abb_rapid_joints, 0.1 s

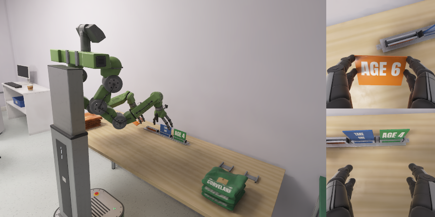R joints 27 -32 68 90 140 134 -163, 449 -340 179, 38 0 -93, 0 -100 0, 126, tips 19 -72 147, 18 72 146, -18 72 147, -18 -72 147. L joints -25 -18 62 67 143 103 -116, 538 9 110, 41 -11 -90, -29 -96 -2, 114, tips 18 65 148, 18 -65 148, -18 -65 148, -18 65 148. Torso joints 733. Base. Camera -679 -1189 733, 76 58 -29, 62 -78 6
T_ROB_R: MoveAbsJ [27.5,-31.8,67.9,90.0,140.3,134.4,-163.0], vmax, fine, tool0;
T_ROB_R: g_MoveTo 126.1;
T_ROB_R: Set_thumb [18.5,-72.1,146.6];
T_ROB_R: Set_index [18.4,72.4,146.4];
T_ROB_R: Set_middle [-18.4,72.4,146.8];
T_ROB_R: Set_ring [-18.4,-72.1,147.0];
T_ROB_L: MoveAbsJ [-24.6,-18.4,62.3,66.8,143.4,103.5,-115.8], vmax, fine, tool0;
T_ROB_L: g_MoveTo 114.3;
T_ROB_L: Set_thumb [18.4,65.2,147.6];
T_ROB_L: Set_index [18.4,-65.1,148.1];
T_ROB_L: Set_middle [-18.4,-65.1,147.9];
T_ROB_L: Set_ring [-18.4,65.2,148.1];
Set_torso [733.2];
Set_base [0.0,0.0,0.0];

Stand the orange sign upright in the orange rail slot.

T_ROB_R: MoveAbsJ [27.4,-31.7,67.9,90.0,140.3,134.4,-163.0], vmax, fine, tool0;
T_ROB_R: Set_thumb [18.5,-72.0,147.2];
T_ROB_R: Set_index [18.4,71.7,147.1];
T_ROB_R: Set_middle [-18.4,72.1,146.8];
T_ROB_R: Set_ring [-18.4,-71.5,147.4];
T_ROB_L: MoveAbsJ [-28.0,-20.4,59.5,71.9,142.3,95.0,-105.9], vmax, fine, tool0;
T_ROB_L: g_MoveTo 99.8;
T_ROB_L: Set_thumb [18.4,49.4,149.9];
T_ROB_L: Set_index [18.4,-40.3,151.0];
T_ROB_L: Set_middle [-18.4,-40.0,151.4];
T_ROB_L: Set_ring [-18.4,40.3,151.0];
Set_base [0.0,0.1,0.0];
